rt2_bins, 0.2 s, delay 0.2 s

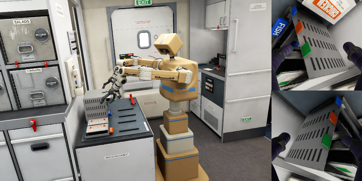R 602 -234 191, 59 20 -79, -64 71 -30, 88, tips 0 -54 146, 0 51 147. L 607 80 193, 58 -20 -79, 66 69 31, 86, tips 0 53 147, 0 -49 148. Base. Camera 560 1518 713, -13 -95 -30, -98 16 -8

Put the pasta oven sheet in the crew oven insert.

0 128 122 127 128 128 128 47 128 128 128 128 128 128 128 134 127 128 128 128 45 128 128 128 128 128 128 128 128 128
